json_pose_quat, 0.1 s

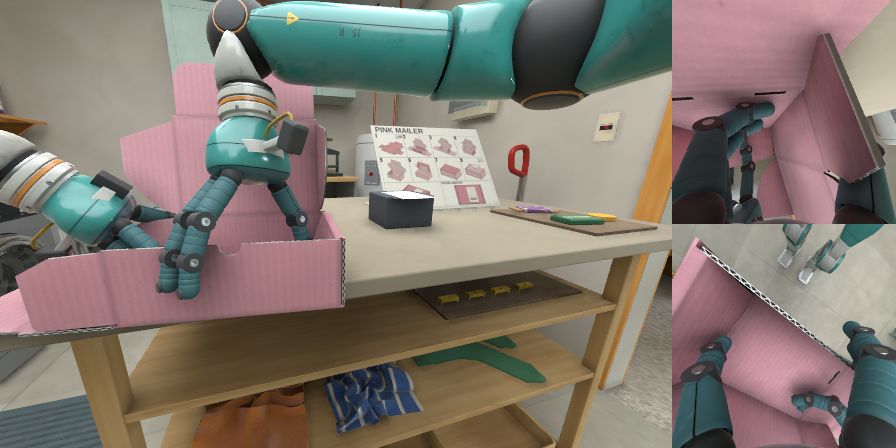R 447 8 45, -23 0 -97, -60 79 14, 126, tips 0 -70 147, 12 72 147, -12 79 143. L 546 103 25, 29 -70 -65, 95 18 24, 42, tips 0 35 145, 12 -18 141, -12 -31 147. Base. Head -13 15. Camera 191 -20 151, 95 -21 -25, -22 -98 0
{"right": {"position": [0.447, 0.008, 0.045], "rotation": [0.111, 0.324, -0.939, -0.037], "gripper": 0.126, "thumb": [0.000, -0.070, 0.147], "index": [0.012, 0.072, 0.147], "middle": [-0.012, 0.079, 0.143]}, "left": {"position": [0.546, 0.103, 0.025], "rotation": [0.380, 0.617, 0.667, -0.173], "gripper": 0.042, "thumb": [0.000, 0.035, 0.145], "index": [0.012, -0.018, 0.141], "middle": [-0.012, -0.031, 0.147]}, "base": [0.000, 0.000, 0.000], "head": [-0.219, 0.253]}

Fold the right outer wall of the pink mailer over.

{"right": {"position": [0.450, -0.006, 0.039], "rotation": [0.115, 0.317, -0.941, -0.036], "gripper": 0.125, "thumb": [0.000, -0.072, 0.146], "middle": [-0.012, 0.066, 0.149]}, "left": {"position": [0.544, 0.105, 0.005], "rotation": [0.374, 0.617, 0.670, -0.175], "gripper": 0.049, "thumb": [0.000, 0.034, 0.145], "index": [0.012, -0.033, 0.146], "middle": [-0.012, -0.032, 0.147]}}
